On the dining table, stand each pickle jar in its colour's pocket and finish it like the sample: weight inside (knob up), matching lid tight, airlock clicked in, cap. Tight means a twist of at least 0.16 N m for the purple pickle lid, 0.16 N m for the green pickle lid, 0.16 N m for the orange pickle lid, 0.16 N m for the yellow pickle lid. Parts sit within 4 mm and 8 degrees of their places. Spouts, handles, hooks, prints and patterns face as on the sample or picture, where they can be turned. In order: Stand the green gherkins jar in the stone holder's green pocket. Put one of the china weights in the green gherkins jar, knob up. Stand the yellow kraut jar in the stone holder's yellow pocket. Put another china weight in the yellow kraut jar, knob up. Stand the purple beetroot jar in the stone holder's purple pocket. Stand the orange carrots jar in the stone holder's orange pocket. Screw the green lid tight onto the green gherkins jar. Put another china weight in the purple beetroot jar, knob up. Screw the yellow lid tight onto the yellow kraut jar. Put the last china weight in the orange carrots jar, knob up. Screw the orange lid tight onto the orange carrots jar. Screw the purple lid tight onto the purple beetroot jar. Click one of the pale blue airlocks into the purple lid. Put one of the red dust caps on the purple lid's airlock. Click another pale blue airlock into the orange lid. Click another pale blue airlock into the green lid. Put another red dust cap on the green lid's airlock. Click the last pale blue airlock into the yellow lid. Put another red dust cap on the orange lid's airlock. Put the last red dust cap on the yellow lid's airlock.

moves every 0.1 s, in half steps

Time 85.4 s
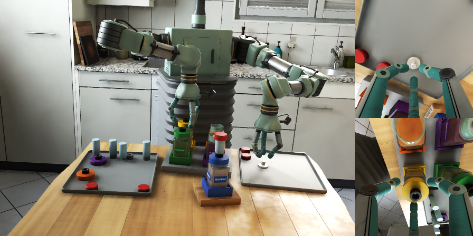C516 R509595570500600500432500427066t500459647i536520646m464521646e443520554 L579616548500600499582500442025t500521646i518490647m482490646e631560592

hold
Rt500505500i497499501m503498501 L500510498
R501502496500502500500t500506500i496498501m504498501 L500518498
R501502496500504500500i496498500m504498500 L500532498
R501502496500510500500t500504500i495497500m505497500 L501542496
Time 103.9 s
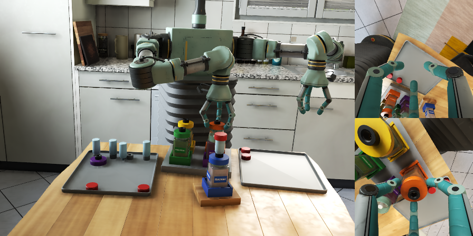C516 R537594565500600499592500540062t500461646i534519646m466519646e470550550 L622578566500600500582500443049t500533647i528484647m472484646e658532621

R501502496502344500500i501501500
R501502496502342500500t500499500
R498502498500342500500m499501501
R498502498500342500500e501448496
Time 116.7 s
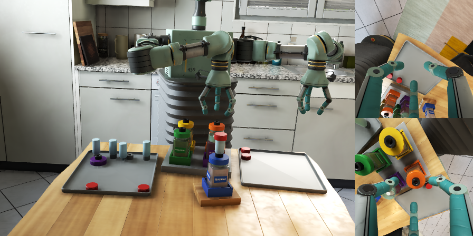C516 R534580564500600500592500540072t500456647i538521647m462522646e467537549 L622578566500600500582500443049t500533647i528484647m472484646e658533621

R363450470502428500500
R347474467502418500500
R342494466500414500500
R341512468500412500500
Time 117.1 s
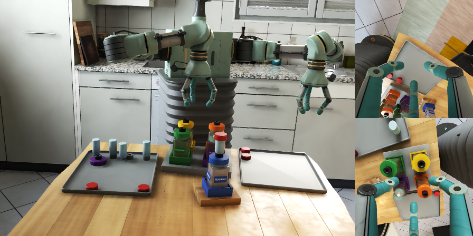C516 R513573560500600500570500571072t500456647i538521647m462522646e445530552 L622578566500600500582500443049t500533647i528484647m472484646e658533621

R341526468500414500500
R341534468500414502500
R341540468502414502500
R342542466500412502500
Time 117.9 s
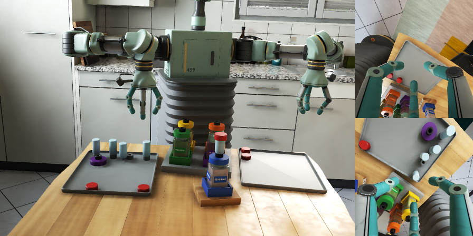C516 R470582552500600500496500600072t500456647i538521647m462522646e404529576 L622578566500600500582500443049t500533647i528484647m472484646e658533621

R341542468500414502500
R341542468500412502500
R345548469500414502500
R369570473500426502500
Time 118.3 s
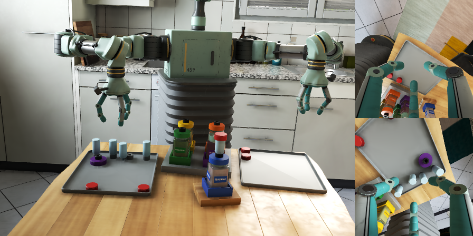C516 R444589547500600500449500586072t500456647i538521647m462522646e393531589 L621578566500600500582500443049t500533647i528484647m472484646e658533621

R398598478500444500500
R438624485500464500500
R467636492
R487620496
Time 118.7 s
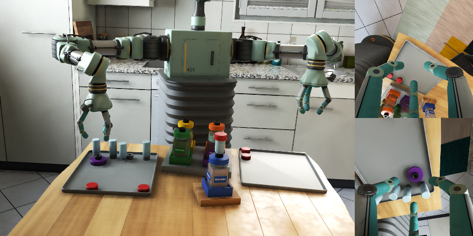C516 R431604544500600500430500571072t500456647i538521647m462522646e390536594 L621578566500600500582500443049t500533647i528484647m472484646e658533621

R496594497
R498560498
hold
hold
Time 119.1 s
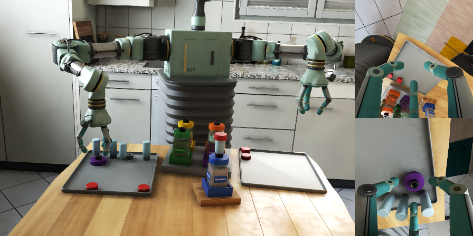C516 R431615544500600500429500571072t500456647i538521647m462522646e390539594 L621578566500600500582500443049t500533647i528484647m472484646e658533621

hold
hold
hold
R502512498
R502520498e491492515
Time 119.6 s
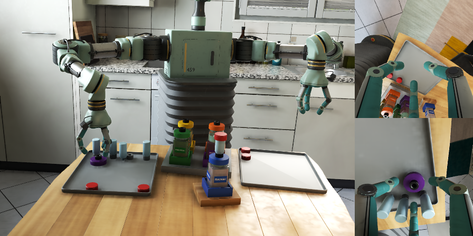C516 R431616544500600500429500571072t500456647i538521647m462522646e390540594 L621578566500600500582500443049t500533647i528484647m472484646e658533621

R502538498e494498511
R502550498e494502511
R500554498e494508511
R500546500e491510517
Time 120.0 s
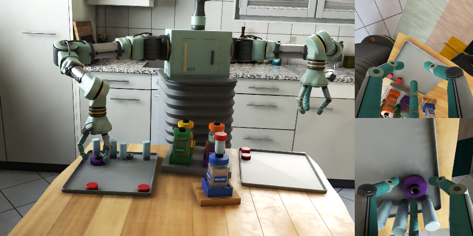C516 R431623544500600500429500571072t500456647i538521647m462522646e391540592 L621578566500600500582500443049t500533647i528484647m472484646e658532621

R498530498
hold
hold
hold
hold
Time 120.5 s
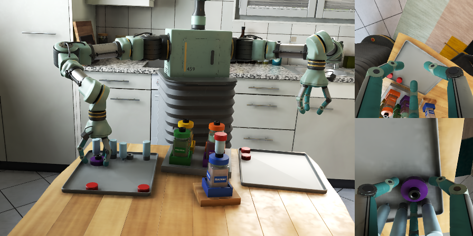C516 R431625544500600500429500571072t500456647i538521647m462522646e391542592 L621578566500600500582500443049t500533647i528484647m472484646e658532621

Rt500504500i496498500m504498500
R500504498t500508500i493497500m506497500
Rt500510498i487493497m512493497
Rt500502500i497499500m502499500
Rt500504500i497498500m503498500
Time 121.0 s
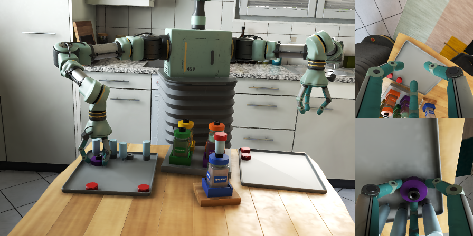C516 R431625544500600500429500571055t500464646i530517646m469518645e391542592 L621578566500600500582500443049t500533647i528484647m472484646e658532621

Rt500512497i485492495m514492496
Rt500527490i468482484m532482485
Rt500533484i460477474m540477475
R501500496t500529488i466480480m535480480
R501488496t500525490i470482484m531481484
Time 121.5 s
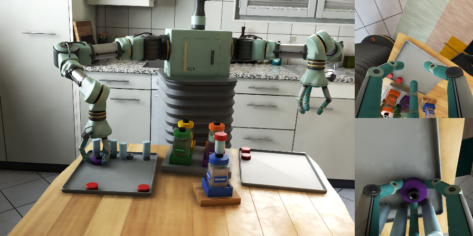C516 R431625544500600500429500571050t500467645i528516645m471517646e391542592 L621578566500600500582500443049t500533647i528484647m472484646e658532621

R501468496t500522492i473484486m528483486
R501432496t500520493i475485488m526484488
R505398497500498502500t500519493i476486489m525485489
R523376496500484502500t500519494i477486490m524485490
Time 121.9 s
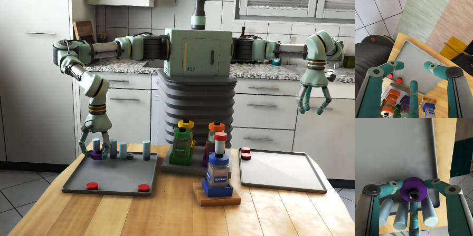C516 R431618544500600500429500571051t500466646i528516645m471517646e390539593 L621578566500600500582500443049t500533647i528484647m472484646e658532621

R550372495502466500500t500518494i478487490m523486490
R587390493502440500500
R619412491502418500500t500518494i479487491
R640432488502402500500t500517494i479488491m522487490
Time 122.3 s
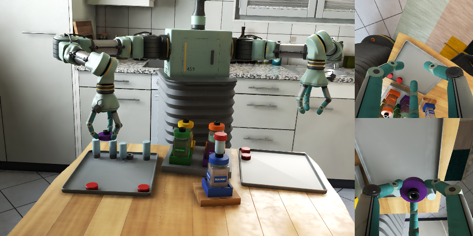C516 R438602544500600500418500557051t500466646i528516646m470517646e393534589 L621578566500600500582500443049t500533647i528484647m472484646e658532621

R650442488502394500500e562452424
R654446489500392500500e573452419
R656446489500390500500e581446421
R656446489500390500500
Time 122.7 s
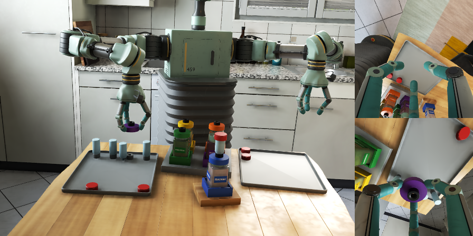C516 R463591542500600500400500501051t500466646i528516646m470517646e405528575 L622578566500600500582500443049t500533647i528484647m472484646e658532621

R656448489500390500500
R657452487502390500500
R659458487502390500500
R661468488502388500500
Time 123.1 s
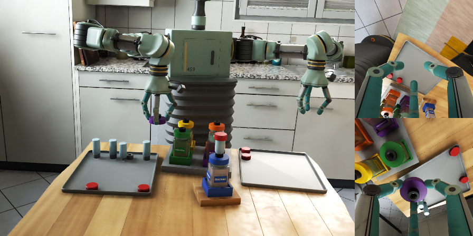C516 R483584541499600500411499454051t500466646i528516646m470517646e422521563 L622578566500600500582500443049t500533647i528484647m472484646e658532621

R663482488500386498500
R665496488500384498500
R665506488500384498500
R661518488500388498500
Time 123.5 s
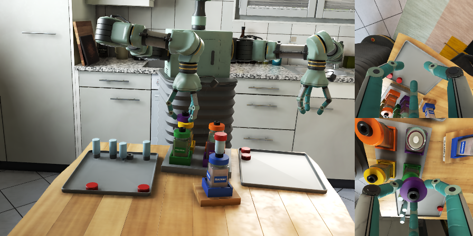C516 R510581539499600500457500410051t500466646i528516646m470517646e444517554 L622578566500600500582500443049t500533647i528484647m472484646e658532621

R650526490500394500500
R624528489500412500500
R591524492500434500500
R554516493500460498500
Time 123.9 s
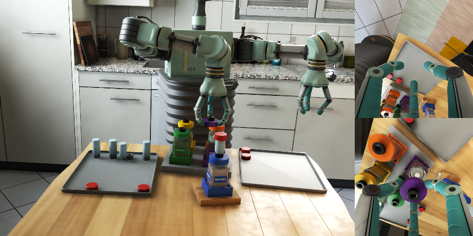C516 R530584538499600500504500400051t500466646i528516646m470517646e463517551 L622578566500600500582500443049t500533647i528484647m472484646e658532621

R527510495
hold
hold
hold
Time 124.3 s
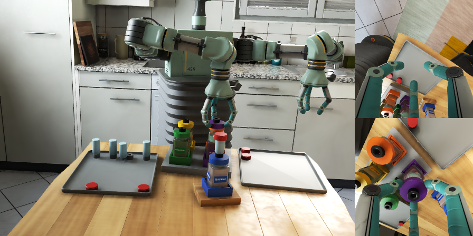C516 R533585538500600500513500401051t500466646i528516646m470517646e466518551 L622578566500600500582500443049t500533647i528484647m472484646e658532621

hold
R501508496500488500500
R501514496500474500500
R500528498500448500500i480487491m522486490
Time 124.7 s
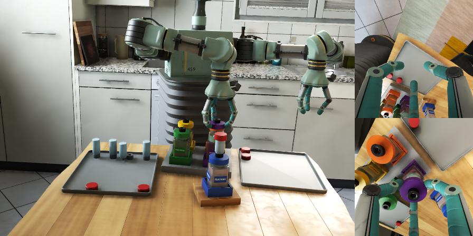C516 R533586538500600500520500402051t500466646i528516646m470517646e467518551 L622578566500600500582500443049t500533647i528484647m472484646e658532621

R500538498500430500500
R500544498500434500500
R501542496500450500500
R501536496500470500500
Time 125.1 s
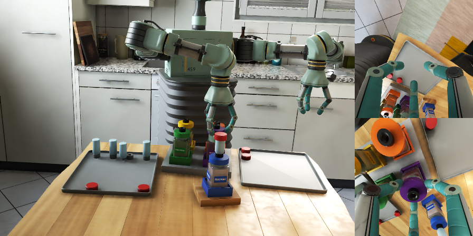C516 R534592538500600500549500413051t500466646i528516646m470517646e467520550 L622578566500600500582500443049t500533647i528484647m472484646e658532621

R501530496500494500500
R499522496500540500500
R499514496500590500500
R499510494500630500500
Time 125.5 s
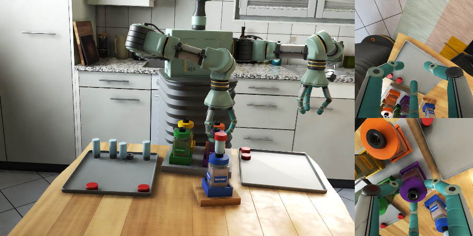C516 R533594538500600499532500405051t500466646i529516646m471517645e467522550 L622578566500600500582500443049t500533647i528484647m472484646e658532621

R499508496500652500500e486520498
R499508496500662498500t500519494i478488491m522485490
R497508495500664498500
R497508495500666498500
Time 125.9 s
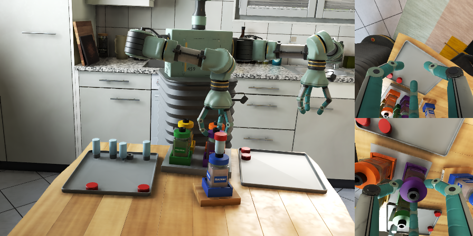C516 R533594538500600500455500411051t500466646i529516646m471517645e466526549 L622578566500600500582500443049t500533647i528484647m472484646e658532621

R496508497500666500500
R496508497500666500500
R496508497500666500500e484530499
R496508497500666500500
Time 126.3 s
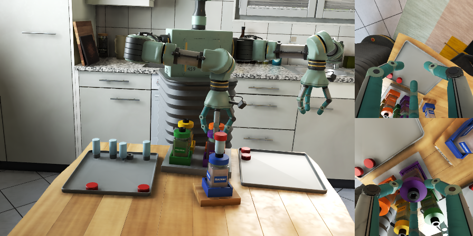C516 R533594538500600500404500473051t500466646i529516646m471517645e465530549 L622578566500600500582500443049t500533647i528484647m472484646e658532621

R496508497500666500500
R498508500500666500500t500518494i479489492
R498508500500666500500
R498508500500668500500
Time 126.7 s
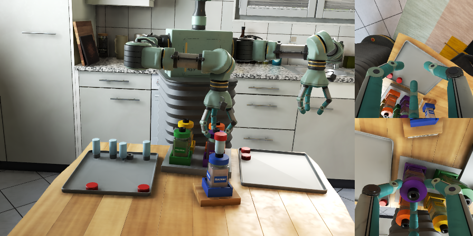C516 R533595538500600499415500552051t500466646i529516646m471516645e465535549 L622578566500600500582500443049t500533647i528484647m472484646e658532621

R498508500502668500500e496540501
R498508500502668500500e498542502
R500508500502666500500e495544503
R500508500500666500500e499544504
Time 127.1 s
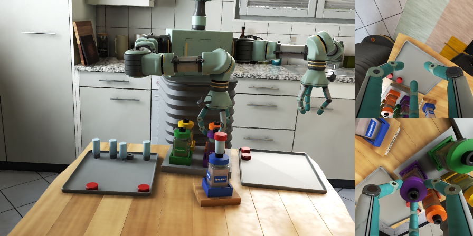C516 R533595539500600500481500598051t500465646i529516646m471516645e465541549 L622578566500600500582500443049t500533647i528484647m472484646e658532621

R500508500500666500500
R500508498500666500500
R500508498502666500500e499528504
R500508498502666500500e498512502
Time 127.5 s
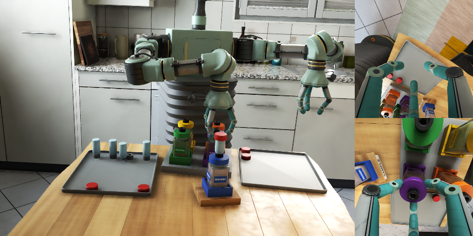C516 R533595539500600500559500580051t500466646i528516646m470516645e466548550 L622578566500600500582500443049t500533647i528484647m472484646e658532621

R500508498502666500500e494504501
R500508498500666500500e498500500
R501508496500666500500e494504501
R501508496500666500500
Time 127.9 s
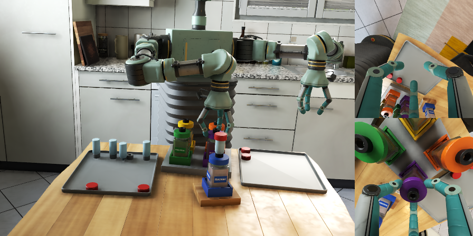C516 R533595539500600500599500511051t500466646i528516646m470516645e466548550 L622578566500600500582500443049t500533647i528484647m472484646e658532621

R501508496500660498500
R501508496500622500500
hold
hold
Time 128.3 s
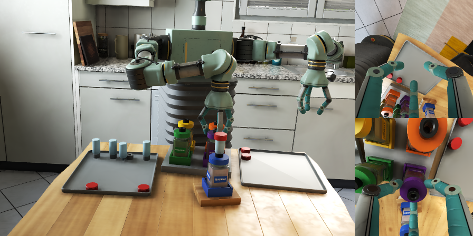C516 R534595538500600500588500453051t500466646i528516646m470516645e467552551 L622578566500600500582500443049t500533647i528484647m472484646e658532621

hold
hold
hold
R498504500t500514496i484491495m517489494
R496500499t500505499i494497499m506496499
